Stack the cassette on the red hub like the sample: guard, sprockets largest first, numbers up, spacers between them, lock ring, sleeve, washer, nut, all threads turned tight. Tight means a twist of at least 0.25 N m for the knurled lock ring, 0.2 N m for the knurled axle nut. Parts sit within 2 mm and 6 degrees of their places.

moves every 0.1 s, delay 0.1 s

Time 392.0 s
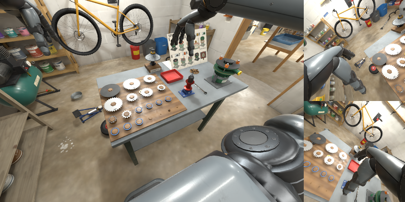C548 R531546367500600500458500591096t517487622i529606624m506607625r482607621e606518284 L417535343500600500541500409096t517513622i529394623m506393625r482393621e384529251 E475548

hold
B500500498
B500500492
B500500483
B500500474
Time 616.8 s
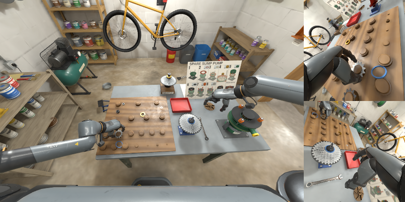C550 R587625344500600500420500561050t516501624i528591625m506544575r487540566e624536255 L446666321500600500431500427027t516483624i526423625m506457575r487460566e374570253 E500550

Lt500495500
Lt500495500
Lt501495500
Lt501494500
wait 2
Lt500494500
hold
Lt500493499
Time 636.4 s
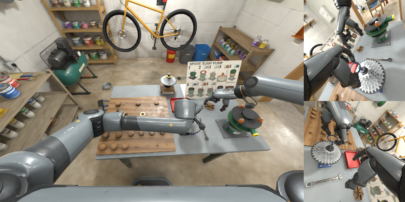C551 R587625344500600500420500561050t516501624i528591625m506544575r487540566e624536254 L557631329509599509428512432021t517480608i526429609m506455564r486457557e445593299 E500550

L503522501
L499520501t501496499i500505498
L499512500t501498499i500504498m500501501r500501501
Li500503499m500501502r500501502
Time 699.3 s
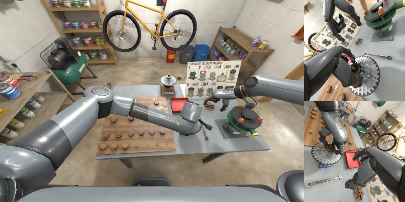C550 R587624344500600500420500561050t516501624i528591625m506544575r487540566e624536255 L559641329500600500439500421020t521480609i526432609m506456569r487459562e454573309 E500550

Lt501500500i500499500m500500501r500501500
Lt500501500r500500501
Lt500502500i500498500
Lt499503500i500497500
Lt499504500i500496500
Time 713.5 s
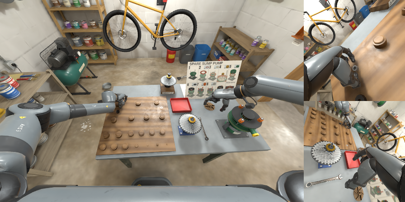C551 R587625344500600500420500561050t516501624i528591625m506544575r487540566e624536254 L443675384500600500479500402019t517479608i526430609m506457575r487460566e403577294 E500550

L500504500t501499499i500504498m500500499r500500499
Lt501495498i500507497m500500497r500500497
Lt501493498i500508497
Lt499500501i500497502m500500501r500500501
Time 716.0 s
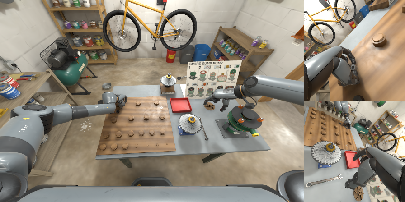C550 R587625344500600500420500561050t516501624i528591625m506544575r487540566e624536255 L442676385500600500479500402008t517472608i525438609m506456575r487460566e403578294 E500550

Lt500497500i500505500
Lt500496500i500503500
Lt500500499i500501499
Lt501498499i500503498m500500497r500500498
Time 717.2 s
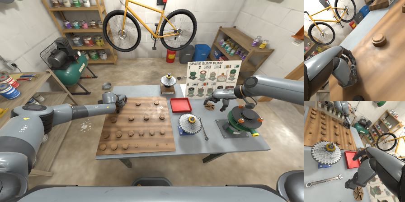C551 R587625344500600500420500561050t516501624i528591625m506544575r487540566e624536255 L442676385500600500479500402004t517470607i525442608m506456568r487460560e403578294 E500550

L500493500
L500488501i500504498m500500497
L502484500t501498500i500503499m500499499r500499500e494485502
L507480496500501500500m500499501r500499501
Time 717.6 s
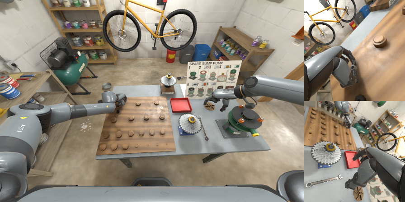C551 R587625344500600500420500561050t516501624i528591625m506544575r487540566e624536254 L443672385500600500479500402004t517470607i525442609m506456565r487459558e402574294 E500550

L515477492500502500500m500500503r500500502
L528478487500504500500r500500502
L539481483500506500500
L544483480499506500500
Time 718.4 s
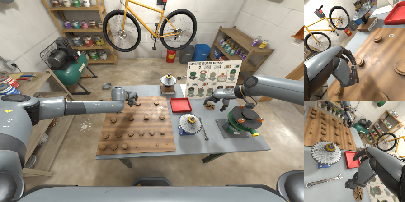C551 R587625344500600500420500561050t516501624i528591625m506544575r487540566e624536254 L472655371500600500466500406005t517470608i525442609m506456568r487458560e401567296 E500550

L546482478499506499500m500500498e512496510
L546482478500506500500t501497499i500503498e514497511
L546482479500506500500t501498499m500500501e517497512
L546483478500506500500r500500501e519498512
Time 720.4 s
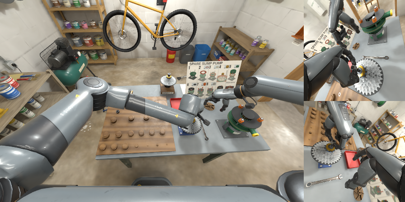C551 R587625344500600500420500561050t516501624i528591625m506544575r487540566e624536254 L558634329500600499427499432005t517470607i525442609m506456568r487458561e451566311 E500550

hold
L501501499
L501502498
L500502499
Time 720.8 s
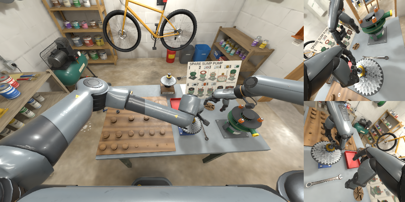C551 R587625344500600500420500561050t516501624i528591625m506544575r487540566e624536254 L559634329500600499427500432005t517470607i525442609m506456568r487458561e451566311 E500550

L499502500
L499502500
hold
L500501500
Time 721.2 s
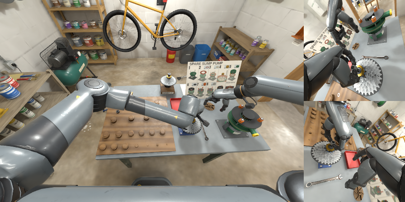C551 R587625344500600500420500561050t516501624i528591625m506544575r487540566e624536254 L559635329500600499427500432005t517470607i525442609m506456568r487458561e451567311 E500550

hold
L500500499
L500500499
hold
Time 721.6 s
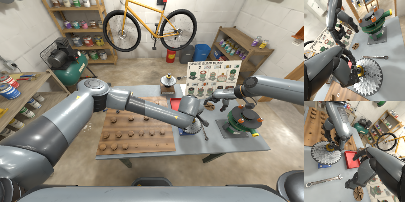C551 R587625344500600500420500561050t516501624i528591625m506544575r487540566e624536254 L559635329500600499427500432005t517470607i525442609m506456568r487458561e451567311 E500550

L500501500
L500503500
L500504500
hold
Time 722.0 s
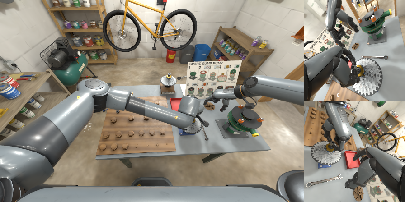C551 R587625344500600500420500561050t516501624i528591625m506544575r487540566e624536254 L559636329500600499427500432005t517470607i525442609m506456568r487458561e451568311 E500550

hold
hold
L500503500
L500506500
L500508500
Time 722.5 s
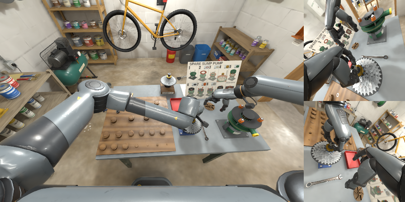C551 R587625344500600500420500561050t516501624i528591625m506544575r487540566e624536255 L559637329500600499427500432005t517470607i525442609m506456568r487458561e451568311 E500550

L500507500
L500504500
hold
hold
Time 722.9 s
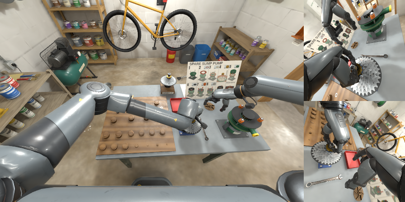C551 R587625344500600500420500561050t516501624i528591625m506544575r487540566e624536255 L559640329500600499427500432005t517470607i525442609m506456568r487458561e452570310 E500550

Lt500498500i500502499
Lt500499500i500501500
Lt500501500i500499500
Lt500501500
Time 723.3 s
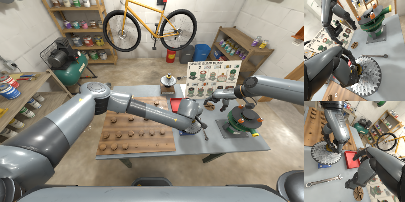C551 R587625344500600500420500561050t516501624i528591625m506544575r487540566e624536254 L559640329500600499427500432006t517471608i525442609m506456568r487458561e452570310 E500550

Lt500502500i500498500
Lt500503500i500497500
Lt501506500i501492500m500500501r500500501
Lt500506500i501491500m500500504r500501503
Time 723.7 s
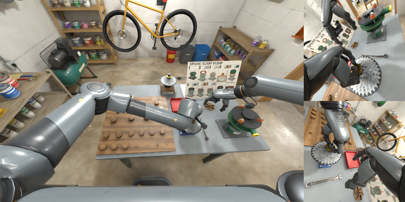C551 R587625344500600500420500561050t516501624i528591625m506544575r487540566e624536254 L559640329500600499427500432011t517475608i525438609m506456568r487458561e451570310 E500550

Lt500503500m500500505r500501504
Lm500500505r500501504
Lt500499500
Li500499500
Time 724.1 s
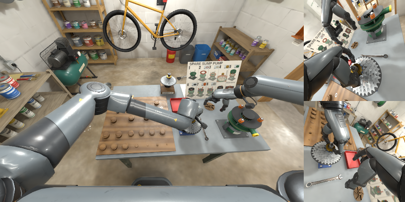C551 R587625344500600500420500561050t516501624i528591625m506544575r487540566e624536254 L559640329500600499427500432018t517478608i526431609m506456574r487460566e452570310 E500550

L500498499m500500501r500500501
L500489499
L499479501e497487504
L495475506e494483505
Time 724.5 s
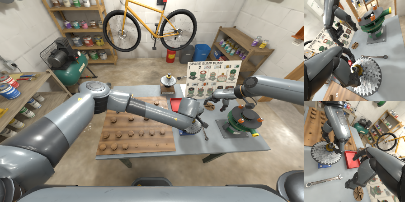C551 R587625344500600500420500561050t516501624i528591625m506544575r487540566e624536254 L559635329500600499427500432018t517477608i526430609m506456575r487460567e451567311 E500550

L489477512e489483505
L481488522
L473500530500501500500
L470511534500502500500
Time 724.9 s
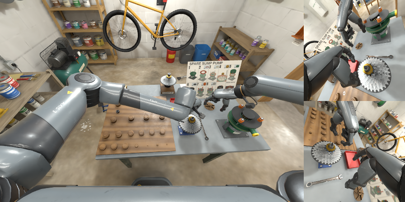C550 R587624344500600500420500561050t516501624i528591625m506544575r487540566e624536254 L551629338500600500426500433018t517477608i526430609m506456575r487460567e443562313 E500550

L470520534
L473526532500502501500
L474530530e490507497
L475531529500502500500e493508497
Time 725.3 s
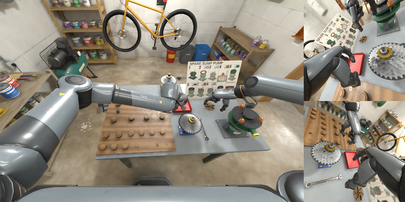C551 R587624344500600500420500561050t516501624i528591625m506544575r487540566e624536254 L539640352499600500424499435018t517477608i526430609m506456575r487460567e438565311 E500550

L475531529e496509497
L474531529500501500500e499509498
L474531529500502500500e502509498
L475530528500502500500e506509498
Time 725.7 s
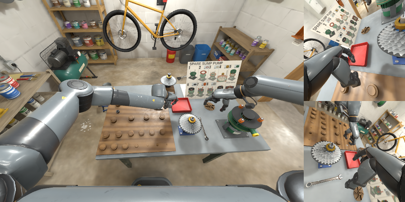C551 R587624344500600500420500561050t516501624i528591625m506544575r487540566e624536254 L528654365500600499422499437018t517477608i526430609m506456575r487460567e437568311 E500550

L478528526501502500500e510507499
L482523521
L486517517
L492509509500500500500
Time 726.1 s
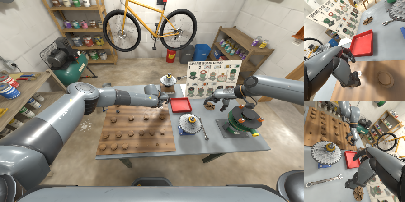C551 R587624344500600500420500561050t516501624i528591625m506544575r487540566e624536254 L520664375500600500421500438018t517477608i526430609m506456575r487460567e441571310 E500550

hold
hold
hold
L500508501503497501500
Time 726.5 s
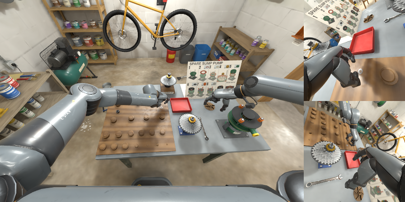C551 R587624344500600500420500561050t516501624i528591625m506544575r487540566e624536254 L519665376500600500421500438018t517477608i526430609m506456575r487460567e442571310 E500550

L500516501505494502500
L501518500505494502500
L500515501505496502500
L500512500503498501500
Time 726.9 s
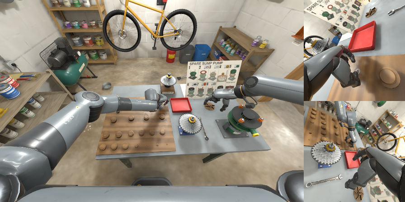C551 R587624344500600500420500561050t516501624i528591625m506544575r487540566e624536254 L519672376496600506426502433018t517477608i526430609m506456575r487460567e443580307 E500550

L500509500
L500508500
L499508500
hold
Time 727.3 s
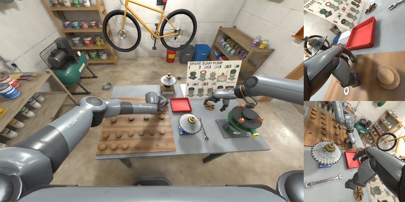C551 R587624344500600500420500561050t516501624i528591625m506544575r487540566e624536254 L519675377496600507427502432017t517477608i526430609m506456575r487460567e445583305 E500550

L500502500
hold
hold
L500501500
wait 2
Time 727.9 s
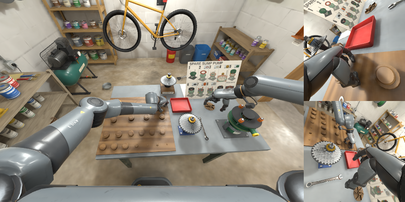C550 R587624344500600500420500561050t516501624i528591625m506544575r487540566e624536254 L519675377496600507426502432017t517477607i526431609m506456575r487460567e445583305 E500550

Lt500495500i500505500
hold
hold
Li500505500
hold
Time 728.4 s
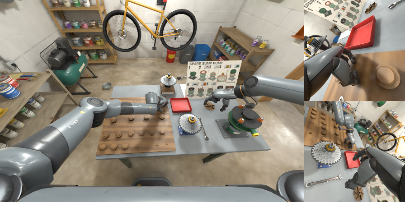C551 R587624344500600500420500561050t516501624i528591625m506544575r487540566e624536254 L519675377496600507427502432010t517473607i526435608m506456575r487460567e445583305 E500550

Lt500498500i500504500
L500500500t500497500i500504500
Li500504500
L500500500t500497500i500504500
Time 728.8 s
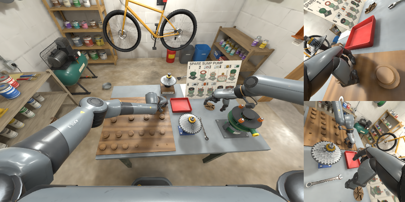C550 R587624344500600500420500561050t516501624i528591625m506544575r487540566e624536254 L519675377496600507426502432005t517470607i525441609m506456575r487460567e445583305 E500550

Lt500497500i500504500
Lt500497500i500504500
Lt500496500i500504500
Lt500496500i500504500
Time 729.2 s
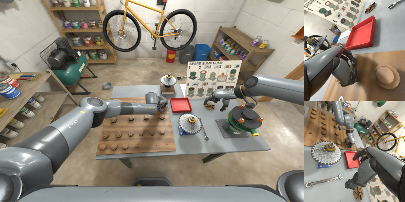C551 R587624344500600500420500561050t516501624i528591625m506544575r487540566e624536254 L519675377496600507426502432000t517467607i525445609m506456575r487460567e445583305 E500550

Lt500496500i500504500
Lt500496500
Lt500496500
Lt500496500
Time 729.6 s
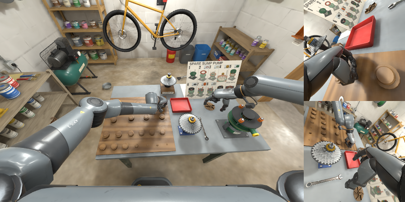C551 R587624344500600500420500561050t516501624i528591625m506544575r487540566e624536254 L519675377496600507426502432000t517461607i524449609m506456575r487460567e445583305 E500550

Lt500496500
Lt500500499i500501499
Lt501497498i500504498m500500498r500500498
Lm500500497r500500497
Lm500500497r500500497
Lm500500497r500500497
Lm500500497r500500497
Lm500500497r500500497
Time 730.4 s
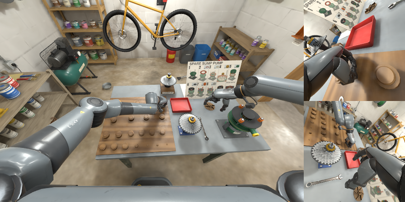C551 R587624344500600500420500561050t516501624i528591625m506544575r487540566e624536254 L519675377496600507426502432000t517461607i524450608m506456571r487460563e445583305 E500550

L500499500t501499499i500501499r500500499
L500496500t501506500i501493500m500500502r500500502
L500491500t500513502i501483501m500500505r500500505
L499486500t500513500i501482501m500500506r500500505
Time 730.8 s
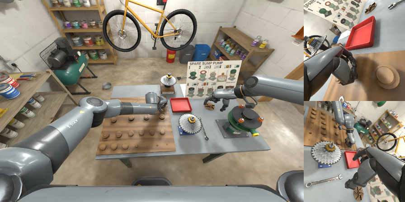C551 R587624344500600500420500561050t516501624i528591625m506544575r487540566e624536254 L519674376496600507426502432000t518464607i525447608m506456570r487460562e444582306 E500550

L498482500500499500500t499511501i501487501
L496479501500498500500t500506500e488485506
L490482502499494500500t500503500i500498500
L482490502498488499500
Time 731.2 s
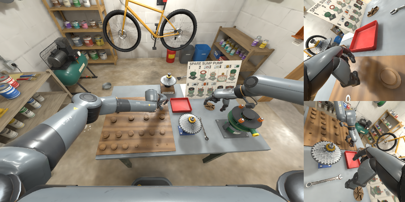C551 R587624344500600500420500561050t516501624i528591625m506544575r487540566e624536254 L518666377496600507428502430016t517476608i526431609m506456575r487460566e438577308 E500550

L476496503498484498500
L472499504498483498500
L472500504498483498500
L472501504498482497500
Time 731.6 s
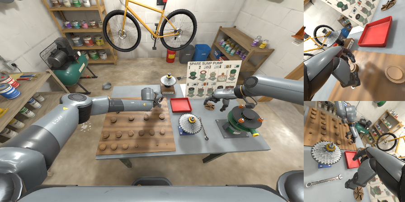C551 R587624344500600500420500561050t516501624i528591625m506544575r487540566e624536254 L507665378497600503447501415017t517477607i526431609m506456575r487460566e429580305 E500550

L473501504498483498500
L476501503498485499500
L484500502499490499500
L493500501
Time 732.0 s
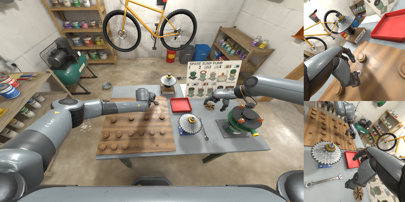C551 R587624344500600500420500561050t516501624i528591625m506544575r487540566e624536254 L496665380500600500469500405017t517477607i526431609m506456575r487460566e424582302 E500550

L499500500500499500500
hold
hold
L500500500
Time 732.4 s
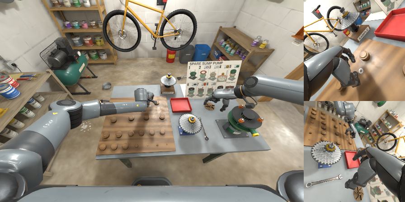C551 R587624344500600500420500561050t516501624i528591625m506544575r487540566e624536254 L495665380500600500471500404017t517477607i526431609m506456575r487460566e424582302 E500550

L500501500
L500508500e505501501
L500516501
L500517502
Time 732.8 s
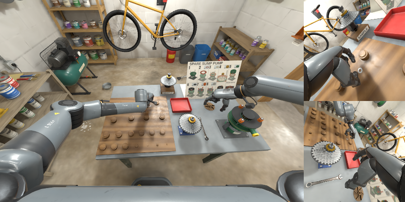C551 R588625344500600500420500561050t516501624i528591625m506544575r487540566e624536255 L496669380500600500470500404017t517477607i526431609m506456575r487460566e426584302 E500550

L500515501
L500511500
L500509499
L500508500
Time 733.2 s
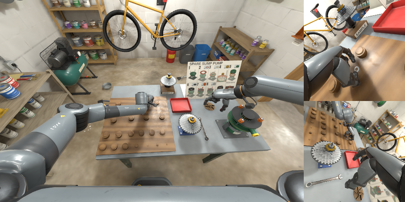C551 R587625344500600500420500561050t516501624i528591625m506544575r487540566e624536254 L496674380500600500470500404017t517477607i526431609m506456575r487460566e429587301 E500550

L499508500
hold
hold
hold
hold
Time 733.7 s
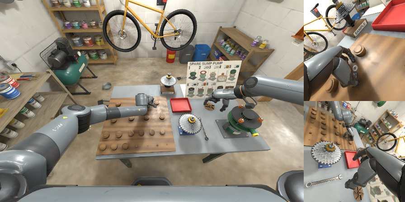C551 R587625344500600500420500561050t516501624i528591625m506544575r487540566e624536255 L496676381500600500471500404017t517477607i526431609m506456575r487460566e429588301 E500550

hold
Lt500495500i499505500
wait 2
Li499505500
hold
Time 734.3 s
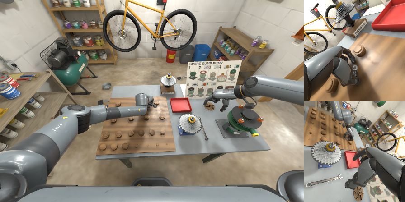C550 R587625344500600500420500561050t516501624i528591625m506544575r487540566e624536255 L496676380500600500471500404010t517472607i526436609m506456575r487460566e429588301 E500550

Lt500498500i499505500
Lt500497500i500505500
hold
Lt500497500i500504500
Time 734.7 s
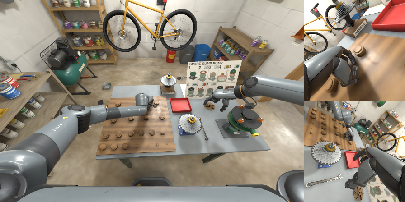C550 R587625344500600500420500561050t516501624i528591625m506544575r487540566e624536255 L496676380500600500470500404005t517470607i525441609m506456575r487460566e429588301 E500550

Lt500500499i500501499m500500499
L500501500t501498499i500503498m500500497r500500497
hold
Lt501496499i500504498m500500497r500500497
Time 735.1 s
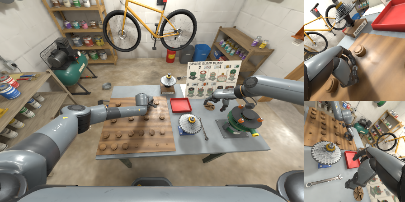C551 R587625344500600500420500561050t516501624i528591625m506544575r487540566e624536255 L496676380500600500471500404005t517470607i525441608m506456573r487460564e429588301 E500550

Li500504499m500500497r500500497
hold
Lm500500497r500500497
hold
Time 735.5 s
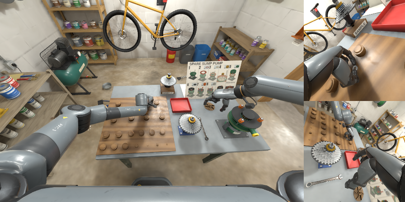C550 R587625344500600500420500561050t516501624i528591625m506544575r487540566e624536255 L496676380500600500471500404005t517470607i525442609m506456570r487459561e429588301 E500550

L500499500m500500497r500499498
L500496500
L500491500i500504498m500500497r500499498
L500487500
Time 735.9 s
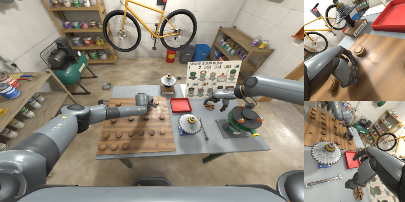C551 R587625344500600500420500561050t516501624i528591625m506544575r487540566e624536254 L496674380500600500471500404005t517470607i525442609m506456566r487458559e428587301 E500550

L501483499
L505478496500501500500e491486505
L513474490500503500500
L521474483499505500500
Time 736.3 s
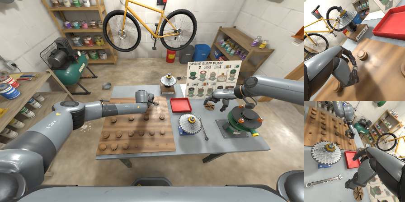C551 R588625344500600500420500561050t516501624i528591625m506544575r487540566e624536254 L498665378500600500469500405005t517470607i525442609m506456565r487458558e425582303 E500550

L528474478499507500500
L533473475500508500500
L534472473500508500500
L533473473500508500500e504487507
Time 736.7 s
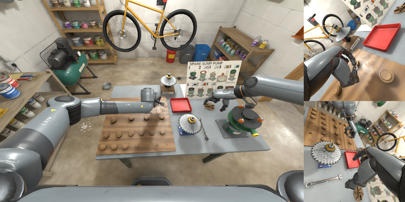C551 R587625344500600500420500561050t516501624i528591625m506544575r487540566e624536255 L512653367500600500458500409005t517470607i525442609m506456565r487458558e424578304 E500550

L533473473500508500500
L533473473499508500500
L535472473499509500500
L534473473500509500500
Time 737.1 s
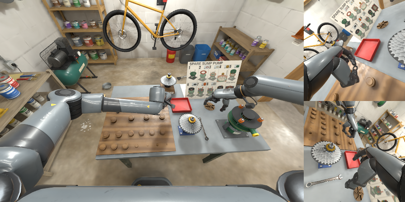C551 R587624344500600500420500561050t516501624i528591625m506544575r487540566e624536254 L526641356500600500447500415005t517470607i525442609m506456565r487458558e428573308 E500550

L534474472500508500500e517487508
L535476472499509500500
L537480471499509500500
L538486470500508500500
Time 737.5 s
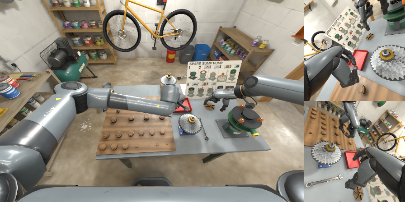C551 R587624344500600500420500561050t516501624i528591625m506544575r487540566e624536254 L542631343500600500436500423005t517470607i525442609m506456565r487458558e436568310 E500550

L538492470500508500500
L534498473500508500500
L526505479500506500500e522502499
L517511486500504500500e515503498
